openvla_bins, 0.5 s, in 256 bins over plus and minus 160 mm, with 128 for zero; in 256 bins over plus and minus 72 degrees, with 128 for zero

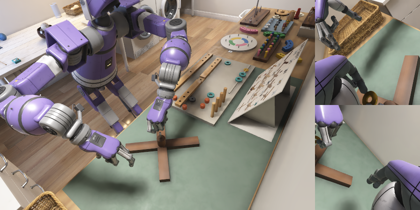R -141 176 649, 11 71 70, 97 9 -24, 96, tips 15 -12 123, 24 105 124, 6 106 125, -10 40 66. L 10 93 774, 20 74 64, 60 -61 52, 11, tips 17 -28 107, 18 -64 108, 6 -45 64, -10 -42 57. Base. Camera 736, -10 -71 -70

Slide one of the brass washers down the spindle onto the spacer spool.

128 128 128 128 128 128 255 128 128 128 128 128 128 128 128 128 128 128 128 132 145 142 133 123 132 0 128 128 128 128 128 128 128 128 128 128 128 128 128 128 128
